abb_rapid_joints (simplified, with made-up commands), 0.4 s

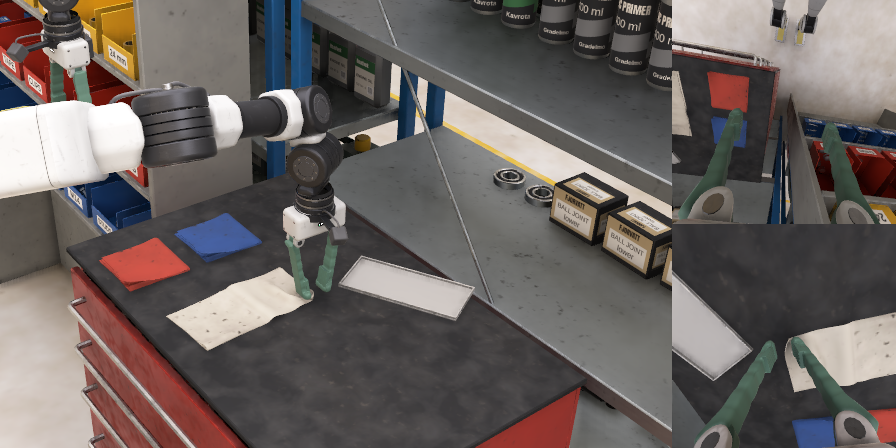R joints 122 33 -125 63 -69 22 32, 656 -431 22, 0 0 -100, -100 3 0, 24. L joints 164 -3 -124 105 -40 44 -158, 434 -2 227, 0 0 -100, 0 100 0, 124. Torso joints 530. Camera -195 -1588 1043, 52 67 -53, 80 -60 2
T_ROB_R: MoveAbsJ [122.2,33.0,-125.1,62.6,-69.3,22.3,32.3], v10, fine, tool0;
T_ROB_R: g_MoveTo 24.4;
T_ROB_L: MoveAbsJ [163.6,-3.1,-123.7,105.0,-39.6,43.6,-158.4], v10, fine, tool0;
T_ROB_L: g_MoveTo 124.0;
Set_torso [530.3];

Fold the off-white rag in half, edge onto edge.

T_ROB_R: MoveAbsJ [125.0,32.9,-125.4,63.6,-71.2,23.5,28.6], v80, fine, tool0;
T_ROB_L: MoveAbsJ [163.6,-3.0,-123.7,105.1,-39.6,43.5,-158.4], v10, fine, tool0;
